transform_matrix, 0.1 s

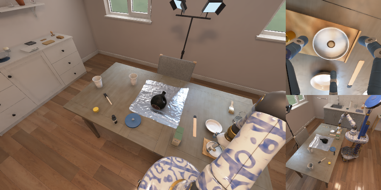R 407 -214 68, 0 1 -100, 40 92 1, 118, tips 0 -67 146, 58 34 147, -58 33 147. Base. Head 17 47. Camera 17 174 845, 65 20 -73, 29 -96 0
matrix: -0.916 0.402 -0.005 0.407 0.402 0.916 0.009 -0.214 0.008 0.006 -1.000 0.068; gripper: 0.118; thumb: 0.000 -0.067 0.146; index: 0.058 0.034 0.147; middle: -0.058 0.033 0.147
base: 0.000 0.000 0.000
head: 0.296 0.821

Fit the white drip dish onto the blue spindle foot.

matrix: -0.915 0.402 -0.003 0.406 0.402 0.915 0.006 -0.213 0.005 0.004 -1.000 0.064; index: 0.058 0.034 0.146; middle: -0.058 0.034 0.147
